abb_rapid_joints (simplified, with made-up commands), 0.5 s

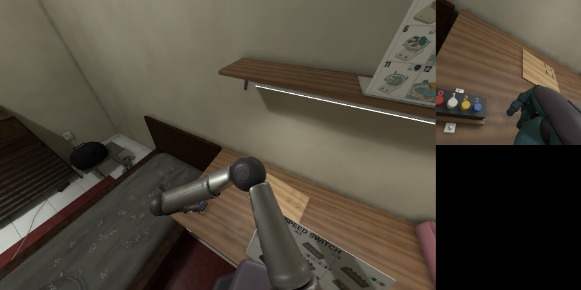R joints -51 67 54 87 99 -91 -28, 212 475 165, 0 0 -100, 92 -40 0, 33, tips 15 14 124, 15 80 125, 7 43 74, -10 40 66, -21 39 59. Torso joints 806. Base. Camera 12 200 896, 62 38 -69, 52 -85 0
MoveAbsJ [-51.2,67.4,54.1,87.2,98.9,-90.6,-28.0], v10, fine, tool0;
g_MoveTo 32.5;
Set_thumb [14.6,13.9,124.4];
Set_index [14.9,79.5,125.5];
Set_middle [6.6,43.3,74.2];
Set_ring [-10.1,40.3,65.8];
Set_little [-21.1,39.0,59.4];
Set_torso [805.9];
Set_base [0.0,0.0,0.0];

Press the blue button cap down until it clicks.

Stop;
